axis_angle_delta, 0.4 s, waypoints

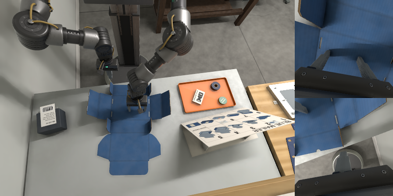R 416 -69 91, 18 0 -98, -1 -100 0, 0. L 598 87 17, 21 0 -98, -1 -100 0, 80. Base. Camera 862 101 910, -35 5 -94, 2 100 4

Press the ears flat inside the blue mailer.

right position: -0.8 0.2 -1.2; rotation: 0.05 0.99 -0.10 0.2; gripper: 0.0
left position: 0.0 0.0 -0.8; rotation: -0.81 0.37 0.45 0.3; gripper: 8.0
base: 0.0 0.0 0.0
